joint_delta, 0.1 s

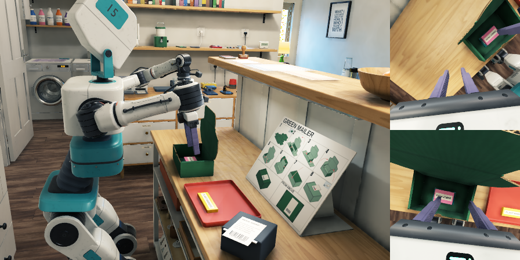R joints 107 15 -97 102 95 -83 83, 430 -5 909, 17 1 -98, 6 -100 0, 88. L joints 95 55 -71 104 -82 107 -166, 451 267 987, 7 -5 -100, -59 -81 0, 38. Torso joints 280. Base. Camera 132 -1316 1400, 22 93 -29, 98 -22 3

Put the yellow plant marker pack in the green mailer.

R504621497579502497392500 L499500500501499499500500 B500500500
